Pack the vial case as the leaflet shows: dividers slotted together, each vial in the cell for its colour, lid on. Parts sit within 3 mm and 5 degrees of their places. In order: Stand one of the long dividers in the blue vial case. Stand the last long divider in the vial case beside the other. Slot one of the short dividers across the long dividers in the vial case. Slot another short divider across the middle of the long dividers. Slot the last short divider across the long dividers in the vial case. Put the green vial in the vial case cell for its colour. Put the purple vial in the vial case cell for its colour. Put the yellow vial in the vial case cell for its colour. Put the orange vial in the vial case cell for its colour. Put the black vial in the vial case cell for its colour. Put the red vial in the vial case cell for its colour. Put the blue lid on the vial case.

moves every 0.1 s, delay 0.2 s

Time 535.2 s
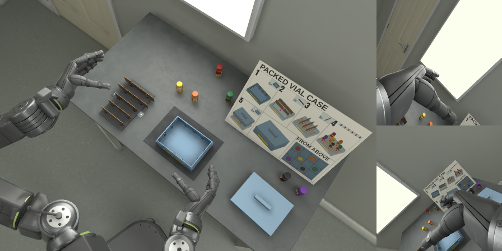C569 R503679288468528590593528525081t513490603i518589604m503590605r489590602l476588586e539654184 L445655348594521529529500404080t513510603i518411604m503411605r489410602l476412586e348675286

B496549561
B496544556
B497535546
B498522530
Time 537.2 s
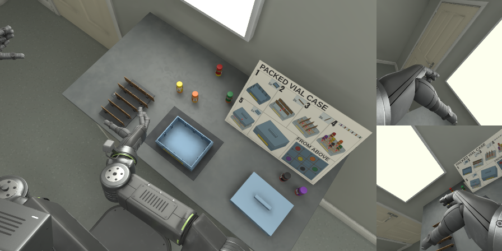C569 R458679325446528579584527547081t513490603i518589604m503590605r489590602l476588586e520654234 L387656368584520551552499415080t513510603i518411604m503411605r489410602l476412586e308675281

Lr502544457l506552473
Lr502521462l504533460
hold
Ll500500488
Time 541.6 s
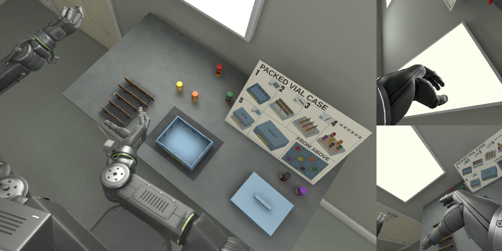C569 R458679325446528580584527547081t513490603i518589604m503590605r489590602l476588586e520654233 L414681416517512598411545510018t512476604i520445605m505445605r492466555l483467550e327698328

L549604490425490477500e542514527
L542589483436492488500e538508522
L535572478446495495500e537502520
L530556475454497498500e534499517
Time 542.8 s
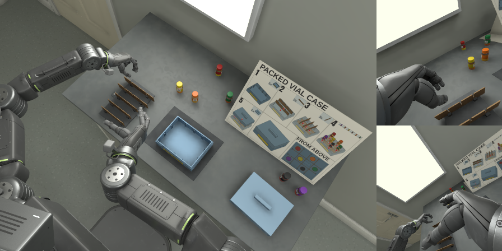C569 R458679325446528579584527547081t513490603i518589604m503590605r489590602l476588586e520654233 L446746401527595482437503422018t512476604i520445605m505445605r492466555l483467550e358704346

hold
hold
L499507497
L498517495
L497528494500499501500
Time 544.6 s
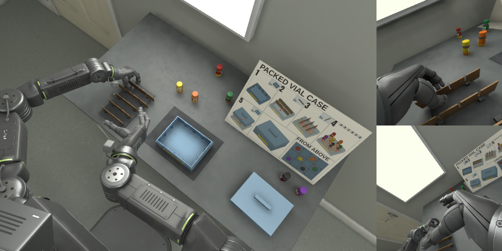C569 R458679325446528579584527547081t513490603i518589604m503590605r489590602l476588586e520654233 L445765398526594479438500422018t512476604i520445605m505445605r492466555l483467550e359711346

Lt500496500i500505500m500506500
L499499499500500500500t500496500i500505500m500506500
Lt500496500i500506500m500506500
L500499499t500496500i500505500
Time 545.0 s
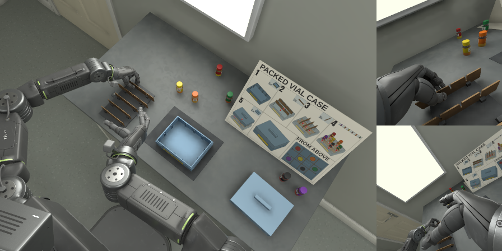C569 R458679325446528579584527547081t513490603i518589604m503590605r489590602l476588586e520654234 L445766399527594479437501422006t512470604i520451606m505452606r492466555l483467550e359711346

Lm500501499
Lt501495498i499503498m500503498
Lt501490496i498504498m499505497r500500498l500500498
Lt502486494i498506497m499507496
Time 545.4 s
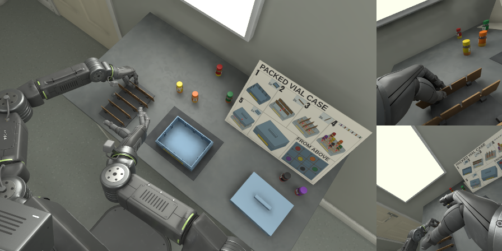C569 R458679324446528579584527547081t513490603i518589604m503590605r489590602l476588586e520654234 L445766399527594479437500422000t512468605i520456606m505456606r492466555l483467550e359711346

Lr500500497
Li499507497l501500498
Lm500507497r500500498
Lr500500498l501500498
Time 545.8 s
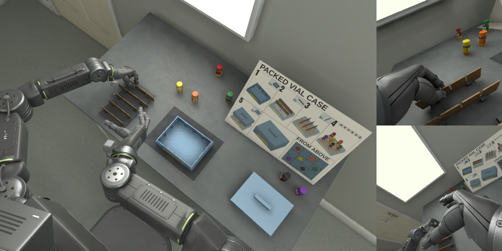C569 R458679325446528579584527547081t513490603i518589604m503590605r489590602l476588586e520654234 L445766399527594479437500422000t513466604i520456605m505456605r492466553l482467548e360711346

hold
Lr500500498l500500498
hold
hold
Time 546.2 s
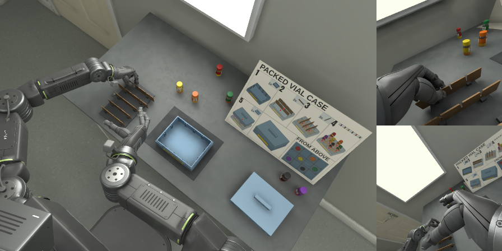C569 R458679325446528579584527547081t513490603i518589604m503590605r489590602l476588586e520654233 L445766399527594479437500422000t513467604i520457605m505457605r492466551l483467546e359711346

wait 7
L500489498
L501478497e498489501
L508469488
L516466477
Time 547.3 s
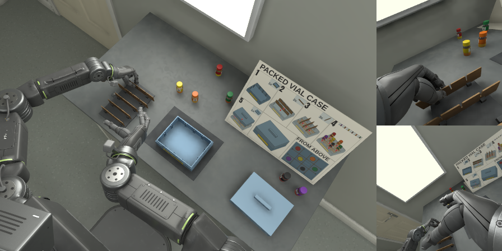C569 R458679325446528579584527547081t513490603i518589604m503590605r489590602l476588586e520654233 L445764399527594479437500422000t513467604i520457605m505457605r492467550l483467545e359711346

L527471462
L535480451501500501500
L540487444
L542490442
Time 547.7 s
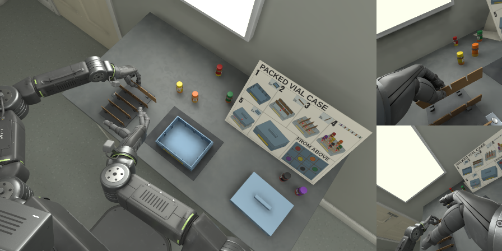C569 R458679324446528579584527547081t513490603i518589604m503590605r489590602l476588586e520654233 L451754391527594479437500422000t513467604i520457605m505457605r492467550l483467545e358706346

L543492441500500501500e526496507
L543493441500500501500
L543493441
L543493441
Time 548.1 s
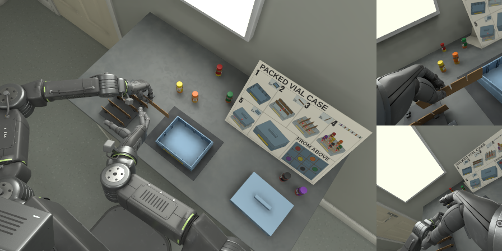C569 R458679325446528579584527547081t513490603i518589604m503590605r489590602l476588586e520654233 L465752372525595480437500422000t513467604i520457605m505457605r492467550l483467545e363705348

L541493443500500501500
L539493445
L536494450e542498501
L532496455e539500499
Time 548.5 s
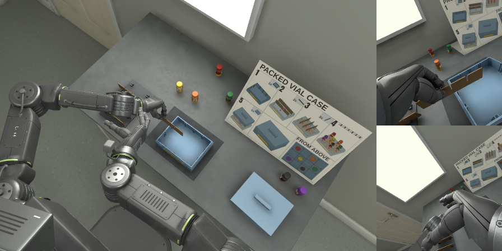C569 R458679324446528579584527547081t513490603i518589604m503590605r489590602l476588586e520654233 L478750353524595480437500422000t513467604i520457605m505457605r492467550l483467545e375705350

L526500463501501500500e536501497
L520504470
L513509480
L506512489500500500500
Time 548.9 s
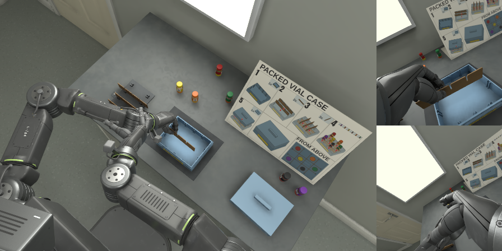C569 R459679324446528579584527547081t513490603i518589604m503590605r489590602l476588586e520654233 L489749339524595481437500422000t513467604i520457605m505457605r492467550l483467545e388705349

L502510496
hold
hold
hold
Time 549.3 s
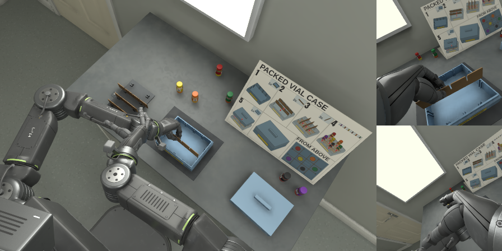C569 R458679324446528579584527547081t513490603i518589604m503590605r489590602l476588586e520654234 L491752335523595481437500422000t513467604i520457605m505457605r492467550l483467545e393707348

hold
hold
hold
L499500500
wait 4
L498501499503498500500
L497503498505497499500
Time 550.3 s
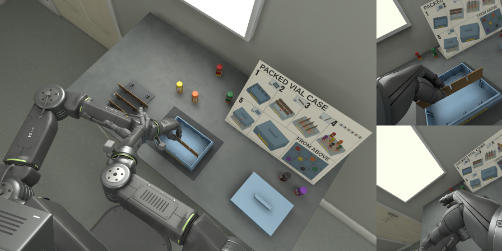C569 R458679324446528579584527547081t513490603i518589604m503590605r489590602l476588586e520654233 L491753336524595481437500422000t513467604i520457605m505457605r492467550l483467545e393708348

L496505497506497498500
L497506498
L498506498
L500506499
